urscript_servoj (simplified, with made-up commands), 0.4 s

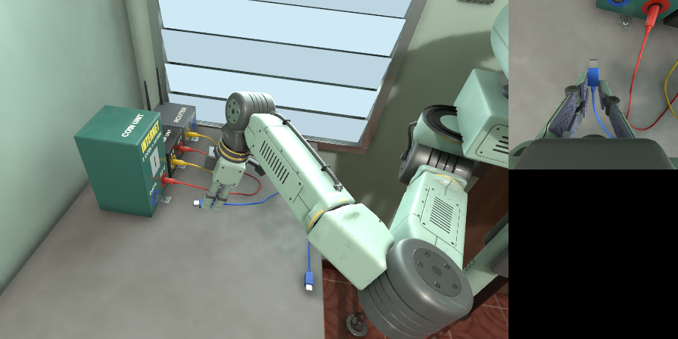R joints -86 97 77 124 -89 -88 -65, 649 174 78, 26 9 -96, 43 -90 4, 16. Torso joints 594. Base. Camera 416 606 597, 24 -72 -65, -92 -38 8
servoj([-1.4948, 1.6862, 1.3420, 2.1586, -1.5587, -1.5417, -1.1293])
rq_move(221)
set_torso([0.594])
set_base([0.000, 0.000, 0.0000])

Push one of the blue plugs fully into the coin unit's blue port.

servoj([-1.3416, 1.6617, 1.4257, 1.9471, -1.4920, -1.4869, -0.8751])
rq_move(255)
set_base([0.000, 0.000, 0.0001])
